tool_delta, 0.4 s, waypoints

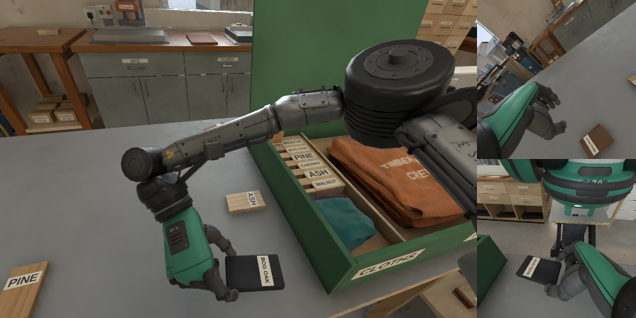R 11 369 160, 57 82 5, 9 0 -100, 33, tips 15 13 124, 15 77 125, 6 45 63, -10 42 56, -22 41 51. L -557 243 13, -6 99 12, 43 13 -90, 35, tips 15 -22 124, 21 -72 125, 4 -71 125, -13 -72 122, -28 -74 109. Base. Head -18 28. Camera 1244, 4 62 78, 100 -6 0

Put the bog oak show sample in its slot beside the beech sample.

R538493453490474520485t502527494i503473493m500500500r500500500l500500500 L500500500500500500501t500500500i500500500m500501500r500500500l500500500 B500500500
